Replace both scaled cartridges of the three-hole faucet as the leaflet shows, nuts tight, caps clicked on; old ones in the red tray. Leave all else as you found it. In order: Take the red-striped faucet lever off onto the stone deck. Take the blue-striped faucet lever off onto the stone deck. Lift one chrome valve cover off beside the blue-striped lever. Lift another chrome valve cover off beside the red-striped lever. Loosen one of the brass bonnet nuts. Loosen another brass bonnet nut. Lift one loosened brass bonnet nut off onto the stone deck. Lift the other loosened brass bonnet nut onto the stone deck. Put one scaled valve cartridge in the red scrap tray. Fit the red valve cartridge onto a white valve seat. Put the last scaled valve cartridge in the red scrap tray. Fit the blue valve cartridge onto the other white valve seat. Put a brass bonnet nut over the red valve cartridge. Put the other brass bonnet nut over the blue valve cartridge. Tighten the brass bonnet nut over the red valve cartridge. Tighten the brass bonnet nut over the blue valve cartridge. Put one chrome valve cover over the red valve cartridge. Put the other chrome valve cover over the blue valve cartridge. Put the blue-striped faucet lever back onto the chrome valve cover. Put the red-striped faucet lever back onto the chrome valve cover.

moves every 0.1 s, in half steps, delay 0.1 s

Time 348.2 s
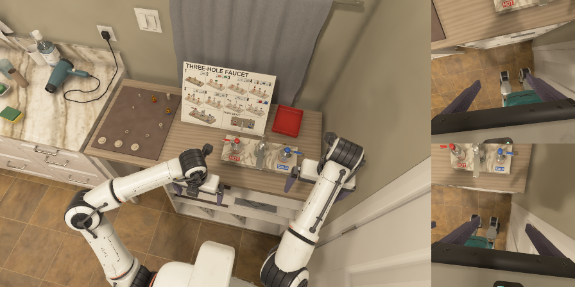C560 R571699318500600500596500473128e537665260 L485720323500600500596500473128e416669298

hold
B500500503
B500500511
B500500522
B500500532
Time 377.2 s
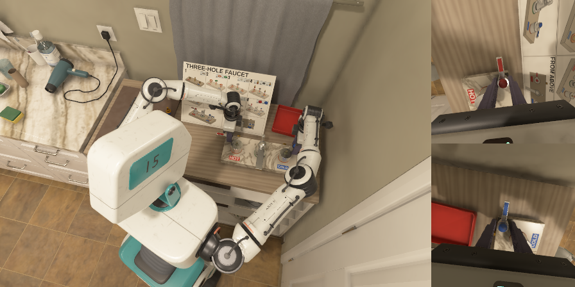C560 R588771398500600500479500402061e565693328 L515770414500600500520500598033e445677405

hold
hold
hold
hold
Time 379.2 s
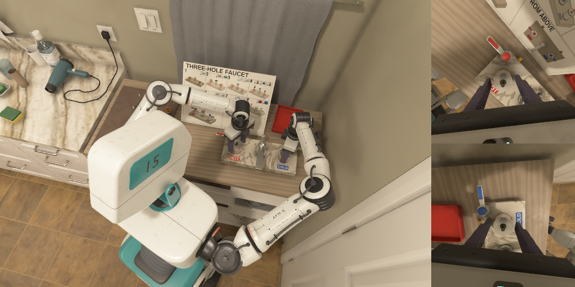C560 R575766387500600500458500409067e571682314 L522766399500600500574500567067e450677401

hold
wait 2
L500500500
R500500500500500500460 L500500500500502500460
R500500500500500500460 L500500500500502500460
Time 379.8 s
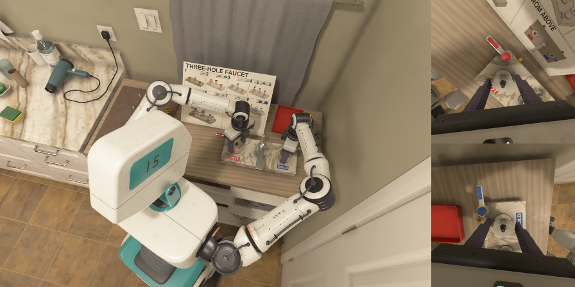C560 R575766387500600500458500409067e571682314 L522766399500600500575500566067e450677401

R500500500500500500460 L500500500500500500460
R500500500500500500460
R500500500500500500490 L500500500500500500460
R500500500500500500490 L500500500500500500490
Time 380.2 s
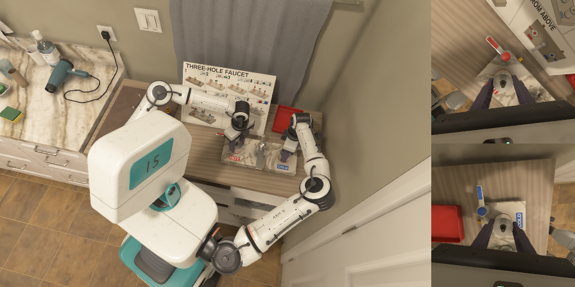C560 R575766388500600500458500409050e571682314 L522766399500600500575500566051e450677401

R500492500500500500490 L500490500500500500490
R500476500 L500474500500500500490
R500450500 L500448500
R500422500 L500420500
R512418495500502500500 L487416499500510500500
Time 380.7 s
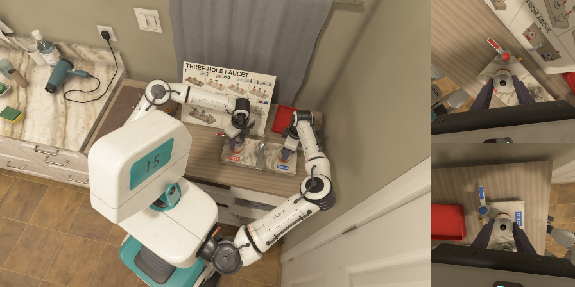C560 R575759387500600500458500409050e571678313 L522758399500600500575500566051e448673400

R532432488500506500500e496476491 L463436500500526500500
R555468480499512502500e502490488 L437472501500544500500
R574510475499514502500 L414510502499560502500
R586538473500516500500 L404536504499566502500e414504539
